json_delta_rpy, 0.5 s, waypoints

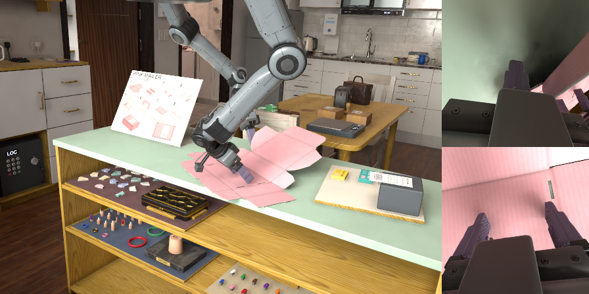R 256 -32 21, 68 -1 -73, -2 -100 0, 85. L 448 185 40, 3 -52 -86, -22 -84 50, 0. Base. Camera -425 -1088 509, 47 83 -30, 88 -48 4

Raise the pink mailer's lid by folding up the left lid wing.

{"right": {"position": {"x": -0.4, "y": -0.1, "z": -12.0}, "rotation": {"roll": 0.2, "pitch": 1.2, "yaw": 0.7}}, "left": {"position": {"x": 15.8, "y": -54.3, "z": 10.0}, "rotation": {"roll": -11.2, "pitch": -0.5, "yaw": 11.5}}, "base": {"forward": 0.0, "left": 0.1, "turn_left": 0.0}}
